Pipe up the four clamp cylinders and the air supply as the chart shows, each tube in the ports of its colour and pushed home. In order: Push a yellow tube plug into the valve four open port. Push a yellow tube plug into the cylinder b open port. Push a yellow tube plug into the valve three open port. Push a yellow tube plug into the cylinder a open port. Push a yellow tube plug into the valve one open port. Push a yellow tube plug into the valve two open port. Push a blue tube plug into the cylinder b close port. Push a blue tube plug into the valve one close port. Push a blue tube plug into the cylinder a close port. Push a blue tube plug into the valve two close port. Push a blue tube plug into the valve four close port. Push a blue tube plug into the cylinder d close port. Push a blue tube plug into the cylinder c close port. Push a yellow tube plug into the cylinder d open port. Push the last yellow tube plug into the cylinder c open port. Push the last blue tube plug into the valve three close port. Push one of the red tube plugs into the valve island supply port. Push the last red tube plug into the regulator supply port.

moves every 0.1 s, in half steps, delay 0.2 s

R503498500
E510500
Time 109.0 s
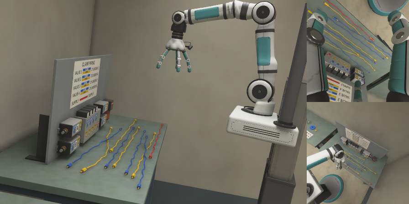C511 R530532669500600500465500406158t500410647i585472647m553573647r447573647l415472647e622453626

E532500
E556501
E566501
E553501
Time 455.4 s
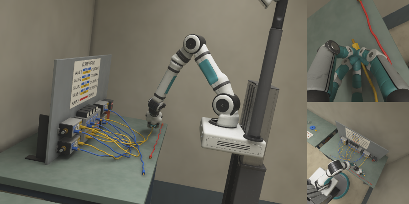C511 R520631743505567574505574433010t500483642i507495647m508507646r492506645l497496647e556498673

Rt500506497i476510482m484483485r515484485l524511485
Rt500507497i473511482m483482484r516482484l526512482
Rt500507496i472511480m483481482r517482482l527512480
Rt500508496i469512480m482480482r518480482l529513479
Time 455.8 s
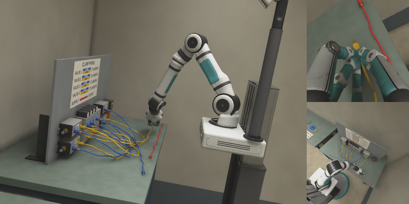C511 R520629743505566575504574433008t500485642i508495648m508506646r492506646l498497649e557497673

Rt500508495i467513478m482479480r519480480l530513477
R502492499t500509495i466514477m481478479r520479479l531513476
R499470498499496502500t500510494i464514474m481477478r521478478l533514474
R492446494495488505500t500511493i463515472m480477476r522477476l534514472
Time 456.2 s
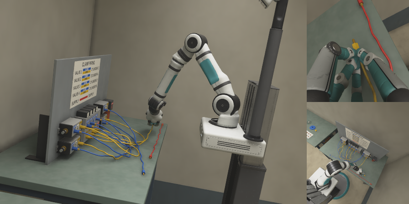C511 R520628743505567575505574433006t500486642i507495651m507505646r491505646l498497649e557496672

R480426487488472508500t500511493i461515470m480476475r523476475l535515471
R467422478481458505500t500512493i460516469m479475474r523475474l536515470
R454434475478448504500t500512492i459516467m479474472r524475472l537515468
R445452474480442503500t500513491i458517465m478473471r524474471l538516467
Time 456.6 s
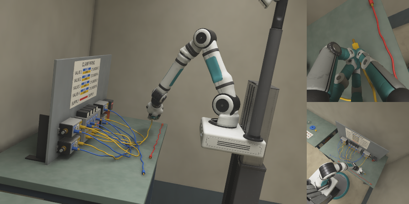C511 R515615740489572568515569429006t500486642i507495651m506505646r491505647l498497649e572486665

R443466474485440504500t500514491i457517464m478473470r525473470l539516465
R443474474488442503500t500514490i456517462m477472469r526473468l540516464
R442482476491442505500t500515489i455517461m477471467r526472467l541517462
R441488481494442508500t500516489i454518459m477471466r527471466l542517461
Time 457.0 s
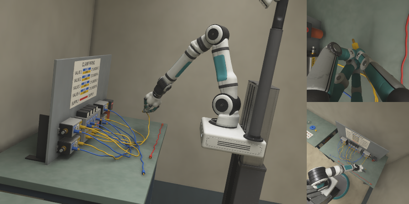C511 R502607734462579548544561434005t500487642i507495651m506505646r491505647l498497649e581482662

R446494484496446509500i453518458m476470465r527471464l543517459
R451496486499452511500t500517488i453518457m476470464r528470463l543517458
R447498488501452512500t500517487i452518455m475469462r528470462l544518456
R439502488504448515500t500518487i451519454m475468462r529469461l545518455
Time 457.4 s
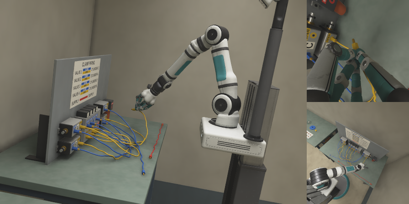C511 R489605729442577527562563454005t500487641i506495651m506505646r490504647l498497649e579484666

R429506490505446519500t500518486i450519452m475468460r529469459l546518453
R420512495508448521500t500519486i450519451m474467459r530468458l546518452
R425514498507460517500t500520485i449519449m474467457r530468457l547519450
R438514500503478512500i449520448m474467456r530467456l547519449
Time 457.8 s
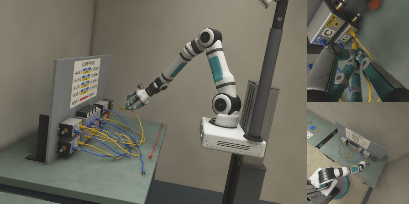C511 R474606726427568505567573483005t500488641i506495651m506505646r490504647l498497649e571490675

R459508501502490506500
R484504500
hold
hold
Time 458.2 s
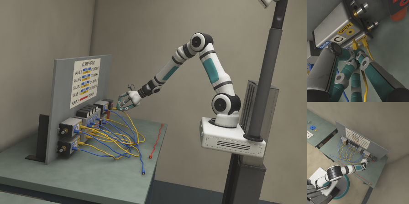C511 R464608726424565498564576491004t500488641i506495651m505505646r490504647l498497649e565495680

hold
hold
R488496503501492502500
R477496508501486504500
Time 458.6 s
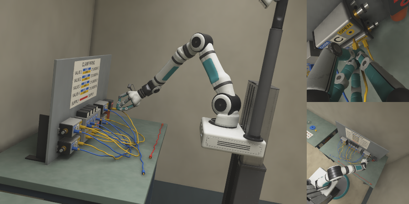C511 R464609726423564498564576491004t500488641i506495651m505505646r490504647l498497649e565495680

R479498508
R488498503
R494496500
R496500499
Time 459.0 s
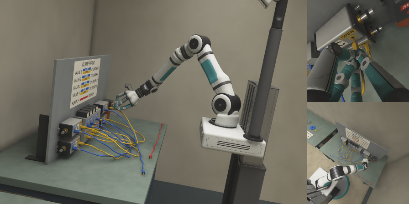C511 R459608728423563494563577495004t500488641i506495651m505505646r490504647l498497649e562498682

R494500500
R494500500
hold
R496498501
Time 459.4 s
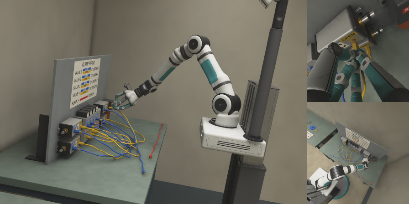C511 R458608727423563494563577495004t500488641i506495651m505505646r490504647l498497649e562498682

hold
hold
R494500500
R488500501
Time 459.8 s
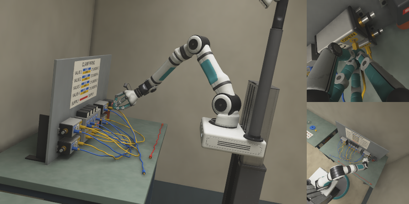C511 R458608728423563494563577495004t500488641i506496651m505505646r490504647l498497649e561498682

R486500502
R484500502m474466456r531467455
R480500501
R476500502501500502500
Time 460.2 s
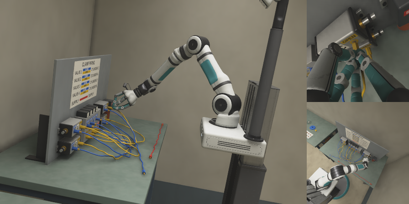C511 R457608728423563493564577496004t500488641i506496651m505505646r490505647l498498649e561499683

R474500503
R474502503
hold
Rl548517449
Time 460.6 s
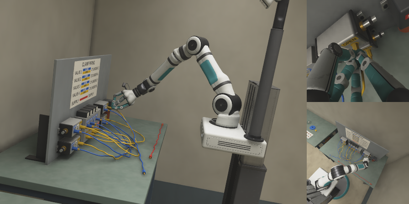C511 R456608728423563493563577496005t500489641i506496651m505506647r490505647l497498649e560500683

R477502500
hold
Ri451518451r530466455l547517450
R480502501t500514490i457516461m478472467r525472466l539514463
R484502500t500500499i482508484m493491488r511491488l515506485
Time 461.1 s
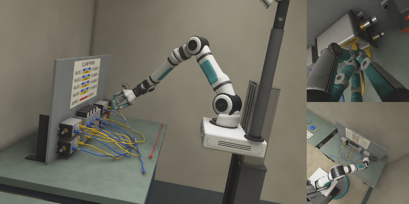C511 R455608728423563493564577496005t500489641i506496651m505506647r490505647l497498649e560500683

R485504500t500488505i512498497m507511499r496511498l486497497
R489504499t500486506i517496497m510515500r494515500l477493500
R494504500i517495498m510515501r494515500l473491499
Rt500495502m506509502r495514502l484495501
Rm502503501r499505501l495499500
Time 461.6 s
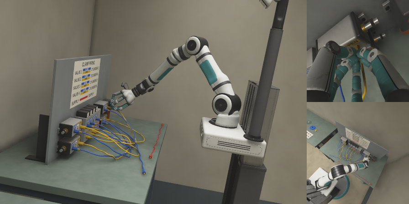C511 R453609728423563493563577496027t500477646i516495647m512516645r486515646l485495647e559500683

Rt500499500r501500500
R504498499
Rm500499500r501498500
R504498499
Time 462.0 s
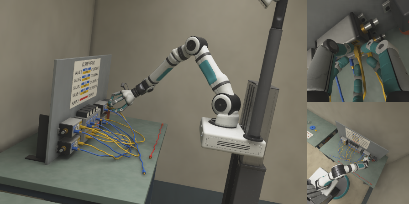C511 R454609728422563494563578496037t500474647i524492647m516522647r485522646l475492647e559500683

R508494500
R516490498
R526488495
R532484495
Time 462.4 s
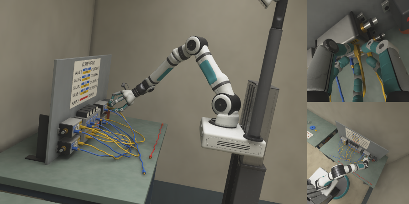C511 R455608728422563494563578496037t500474647i524492647m516521647r485521647l475492647e560499683

R536474494
R540460493
R541448491
R539444477498500499500
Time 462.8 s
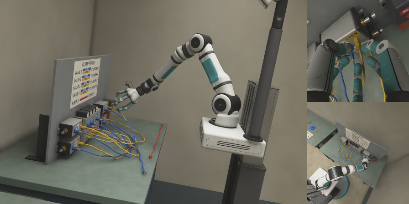C511 R463602727422563494563578496037t500474647i524492647m516521647r485521647l475492647e566494680

R539452444491504498500
R536464413479514498500
R532478396462534496500
R526488391446552494500
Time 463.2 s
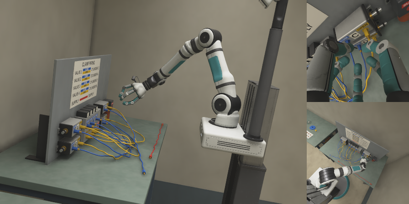C511 R471593716422563493563576487037t500474647i524492647m516521647r485521647l475492647e576486669

R522492392438560494500
R520494397434562493500
R519498404434562493500
R518500408434564495500
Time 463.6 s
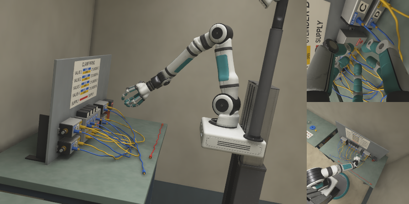C511 R476591690424565499544551426037t500474647i524492647m516521647r485521647l475492647e586480655

R517500410434564495500
R516502415434562495500
R515502417434562495500
R515504419434564495500
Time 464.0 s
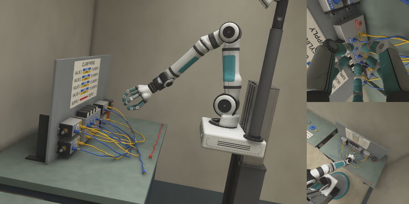C511 R480591671427568503501506400037t500474647i524492647m516521647r485521647l475492647e595478648

R515506419436564493500
R516508421436564493500
R514508422438564492500
R513510426442562491500
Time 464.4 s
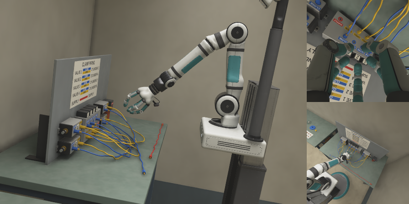C511 R483592654432573504454462420037t500474647i524492647m516521647r485521647l475492647e600478645

R513510434448556491500
R513512441454552492500
R512512437454554490500
R514512430449562487500
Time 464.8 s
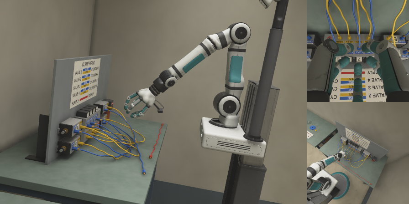C511 R485594641438578503428444458037t500474647i524492647m516521647r485521647l475492647e601478644

R515514427448566483500
R517514425449568481500
R519516424451570480500
R519516424454572477500
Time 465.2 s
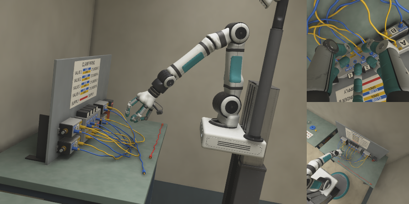C511 R489597623450587500417452526037t500474647i524492647m516521647r485521647l475492647e597478643

R518520422458572474500
R520522420460572474500
R524526419463574471500
R527530416468574467500
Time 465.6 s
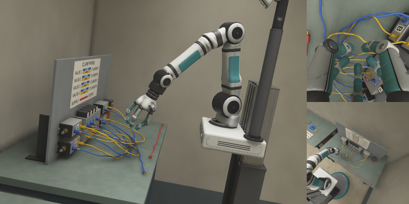C511 R493602608464593497435477573037t500474647i524492647m516521647r485521647l475492647e589479639

R531538415474572464500
R535546416480568464500
R539556423489546468500
R544564432498516476500
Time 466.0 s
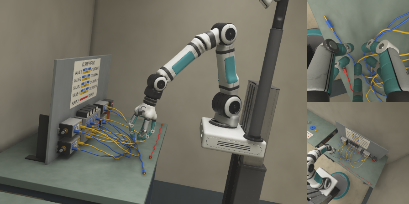C511 R501612587488599492486506599037t500474647i524492647m516521647r485521647l475492647e578483631

R543564451502498485500
R538554473505492488500
R524534489
R510514499499496498500
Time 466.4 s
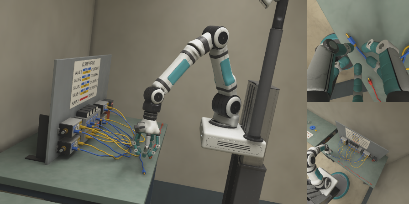C511 R509624578500600495487505599037t500474647i524492647m516521647r485521647l475492647e569488621

R505502503499498498500
hold
hold
hold
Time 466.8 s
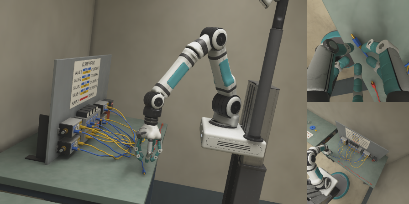C511 R510626577501600495486505599037t500474647i524492647m516521647r485521647l475492647e568489620

hold
hold
R501496504
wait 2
Rt500498500i499501500m499499500r501498500l502500500
Rt500491500
Rt500492500
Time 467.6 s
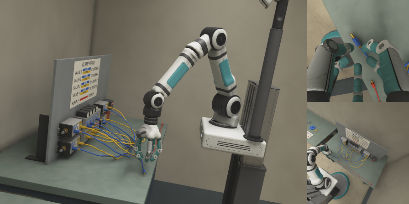C511 R510625578501600495486505599037t500473647i524492647m515521647r485521647l476492647e568489620

hold
hold
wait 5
R502522501501504502500
R501544504499508502500
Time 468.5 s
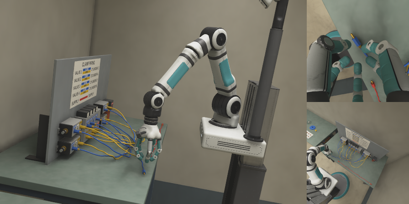C511 R510626578501600495486505599040t500466647i523493647m515520647r486520647l477492647e568489620

R501550502498508501500
R501540502500506500500
R501530502
R503520503
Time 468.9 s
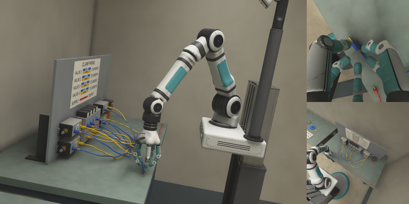C511 R510634578501600495491505599040t500466647i523493647m515520647r486520647l477492647e562493617

R502512501
R502508501
R502506501
Rt500500499
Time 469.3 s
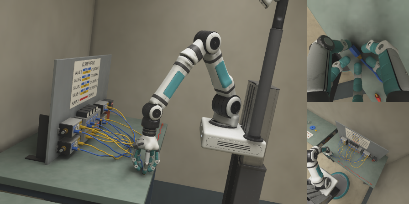C511 R510639578500600495491505599040t500465647i523493647m515520647r486520647l477492647e560495615

hold
hold
Rt500497500i496501500m497497500r503497500l504502500
Rt500500501
Ri496501500m497497500r502497500l504502500
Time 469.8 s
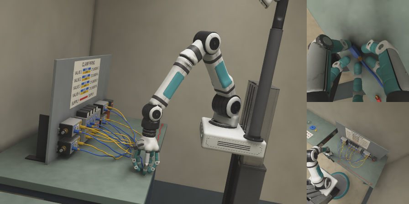C511 R510639578500600495491505599039t500465646i523493647m514520647r486519647l477492647e560495615

Rt500503501i496501499m498496500r502496500l504501499
Rt500504501i497501500m498496500r502496500
Rt500504501m498496500r502497500
Rt500503500m497497500r503496500
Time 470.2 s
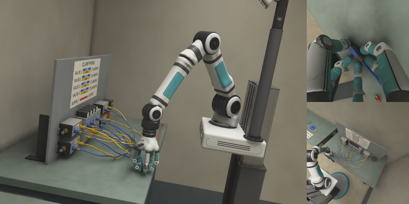C511 R510639578500600495491505599033t500465647i519494647m512516647r488516647l482494647e560495615

Rt500502498m497497499
Rt500499497m497497499
Rt500496498m497496499r502498499
Rt500496498m497495498r502498498
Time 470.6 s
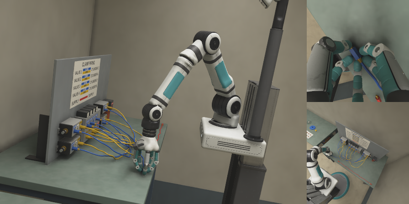C511 R510639578500600495491505599027t500467647i517494647m510513647r491512647l483494646e560495615

Rt500497500m497495498
R502498501498500501500t500499502i498501500m499500500r501500500
R503496503485500500500t500501502i495502500l504501501
R502494506472500497500t500503501l504501500
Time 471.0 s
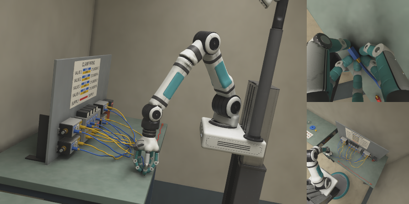C511 R510639578500600494491506599025t500463646i517495647m507509646r492510646l483494646e560495615

R501494510466500497500t500505500i494502500l505502500
R501494510464500497500t500506500i494502500m500501500l506502500
R500494508462500498500t500505500i498500499l501500499
R500494506462500498500t500502499i495501497m498497498r502497498l504501497
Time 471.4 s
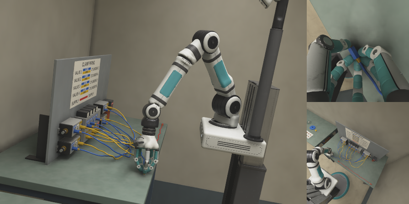C511 R510639578503596472492528596024t500467647i513497648m508511647r492512647l486496648e559493622

R502494508460498496500t500505498i488503493m494491495r507490494l511503493
R500490508453498496500t500510495i481505488m491486490r510486490l518505489
R498490509460500498500t500512495i479506487m490485489r510486490l520506488
R500494506479500499500i480506487m492488491r509489491l518505489
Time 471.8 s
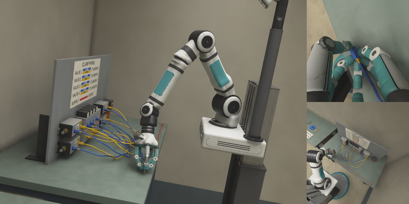C511 R510637579505583445492556583013t500473645i511496647m504507644r495506644l487496646e553495629

Rt500505498i483505489m492490492l516506490
hold
Ri483506488
R502494501494500500500t500513493i474509479m486483483r514484484l526509480
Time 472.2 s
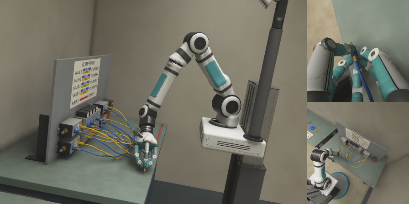C511 R510636579506578437493563577010t500475644i509496646m505505644r495504643l489496646e551497630

R501486504482500496500t500523486i463513463m479473469r521475469l537513465
R502480506476500496500t500525484i461514458m478471464r522473465l539514460
R502474506481502499500t500525484i460514458m478471464r523472465l539514460
R503476503490500501500
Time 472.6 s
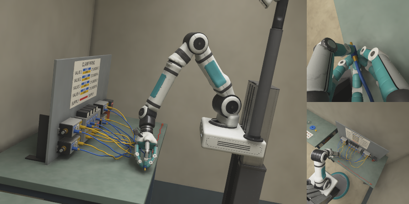C511 R510634579507571429494571570007t500477643i508496646m504504643r495503642l490496645e549498633

R502478501
R502484499
hold
hold
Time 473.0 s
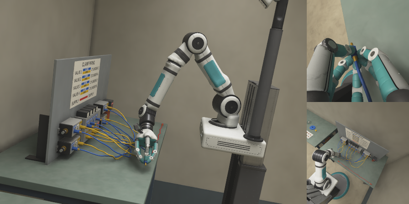C511 R510630580506567426494574567007t500478643i508496646m504504643r496503643l490496645e551496634

hold
R502474506499502504500
R499448513503504510500
R495430526512512513500
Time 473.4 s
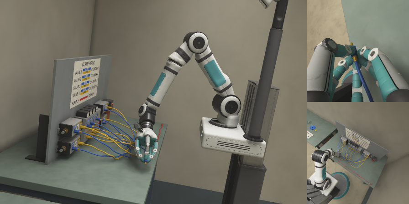C511 R510628580505567426493574567007t500478643i508496646m504504643r496503643l490496645e552495635

R488426539523520516500
R480430555530530519500
R475438569534538520500
R470452579535544522500
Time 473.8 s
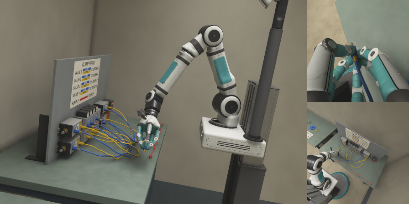C511 R506613588487577438496562578007t500478643i508496646m504504643r496503643l490496645e574483639

R466464580533548522500
R465474576527548522500
R467482569522546521500
R468490571518546522500
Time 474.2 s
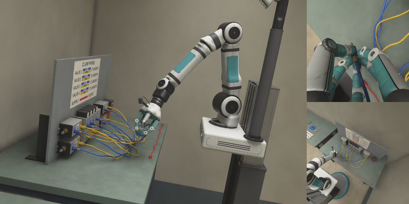C511 R498605605458584466516544588007t500478643i508496646m504504643r495503642l490496645e593478642

R459494578516550529500
R455500585515552531500
R451506586511552534500
R447510587506550538500
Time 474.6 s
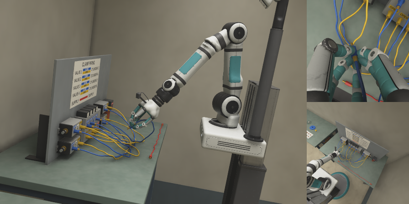C511 R489603622435576495540539583007t500478643i508496646m504504643r495503642l490496645e594478642

R441516587503546541500
R434522586499542542500
R432530585495538543500
R428538580493532541500
